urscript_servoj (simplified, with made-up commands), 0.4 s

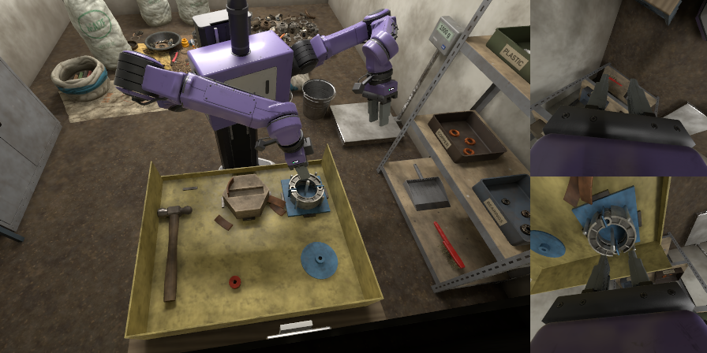R joints 141 21 53 99 -22 -63 5, 495 -1 147, 15 33 -93, -91 42 0, 35. L joints 152 72 56 124 64 106 -79, 456 296 188, 42 5 -91, -91 6 -42, 35. Torso joints 648. Base. Camera 835 -302 756, -50 25 -83, 45 89 0
right: servoj([2.4641, 0.3624, 0.9214, 1.7197, -0.3838, -1.0990, 0.0823])
right: rq_move(159)
left: servoj([2.6481, 1.2552, 0.9746, 2.1604, 1.1178, 1.8504, -1.3749])
left: rq_move(159)
set_torso([0.648])
set_base([0.000, 0.000, 0.0000])

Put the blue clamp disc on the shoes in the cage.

right: servoj([2.4303, 0.2144, 0.7513, 1.4196, -0.3537, -1.1060, 0.3526])
right: rq_move(141)
set_base([0.000, 0.000, -0.0001])
